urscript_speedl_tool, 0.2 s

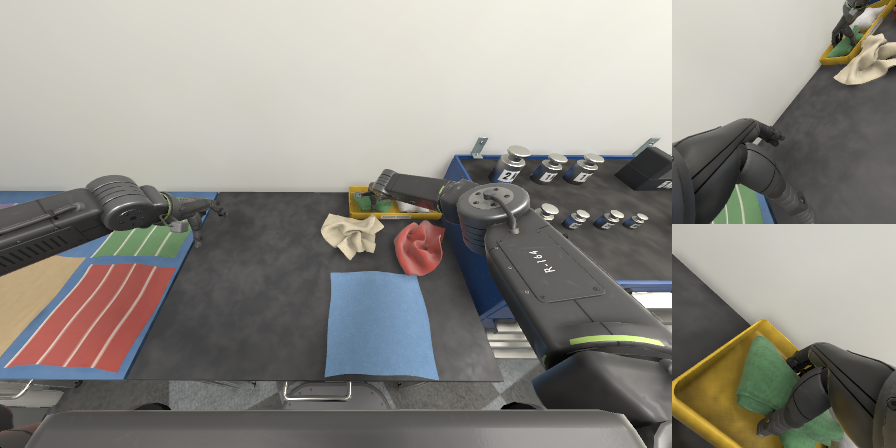R 132 577 582, 0 100 5, 0 -5 100, 65, tips 12 0 106, 18 79 106, 3 76 106, -10 75 104, -25 78 91. L -310 434 349, 0 100 0, -26 0 -97, 81, tips 13 10 103, 20 -89 104, 5 -89 105, -8 -34 56, -17 -33 50. Base. Head 0 50. Camera 1396, 0 77 64, 100 0 0

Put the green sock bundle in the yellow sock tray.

speedl(in_tool([0.000, 0.000, 0.000, 0.00, 0.00, 0.00]), a=5) # right
rq_move(0) # right
set_thumb([0.000, 0.005, 0.001]) # right
set_index([-0.005, 0.022, -0.006]) # right
set_middle([0.000, 0.045, -0.013]) # right
set_ring([0.000, 0.000, 0.000]) # right
set_little([0.001, 0.023, -0.012]) # right
speedl(in_tool([0.000, 0.000, 0.000, 0.00, 0.00, 0.00]), a=5) # left
rq_move(0) # left
set_thumb([0.000, 0.000, 0.000]) # left
set_index([0.000, 0.000, 0.000]) # left
set_middle([0.000, 0.000, 0.000]) # left
set_ring([0.000, 0.000, 0.000]) # left
set_little([0.000, 0.000, 0.000]) # left
set_base([0.000, 0.000, 0.00])
set_head([0.00, 0.00])
